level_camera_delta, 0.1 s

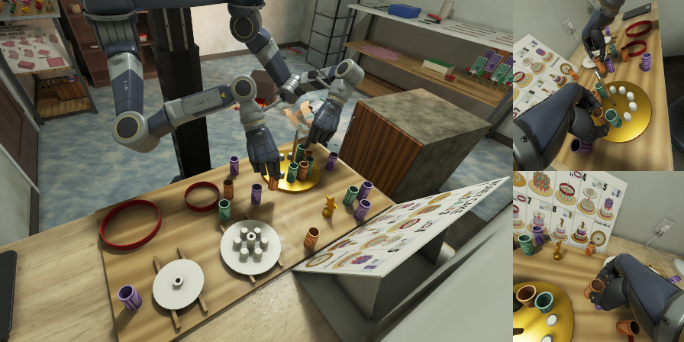R 74 483 504, 26 97 2, 22 -4 -98, 12, tips 15 28 124, 16 65 125, 6 44 68, -10 40 61, -21 39 55. L 200 487 670, -22 97 5, 36 4 93, 23, tips 15 -20 124, 15 -73 126, 7 -44 73, -10 -41 63, -21 -39 58. Base. Camera 607, 3 69 73, 100 -5 0

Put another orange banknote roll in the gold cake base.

R503478549500497500488t501514496i502487496m500500497r500501497l500500499 L538477490497494492503t500502500i500497500m500500501r500500502l500500502 B500500500
